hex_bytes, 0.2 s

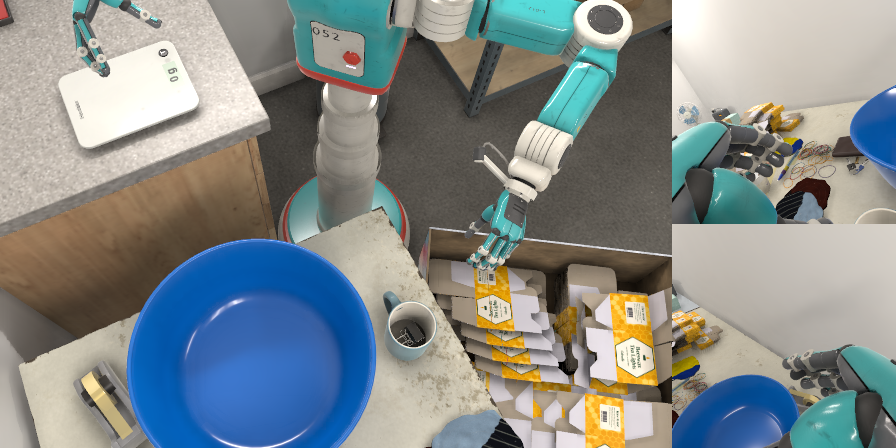R -224 533 461, 67 54 -52, -65 8 -76, 63, tips 10 -8 81, 14 69 82, 3 70 83, -8 70 80, -19 69 68. L 193 782 325, -55 78 -31, 6 40 91, 44, tips 10 -4 82, 14 -58 83, 3 -58 83, -8 -58 80, -18 -59 72. Camera 1796, 1 91 42, 100 -1 0

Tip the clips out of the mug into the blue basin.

8008008008008008000008008008008008008008008008008008008008008008007B482C9827AB74E99C4DC800800800800800800800800800800800800800800800
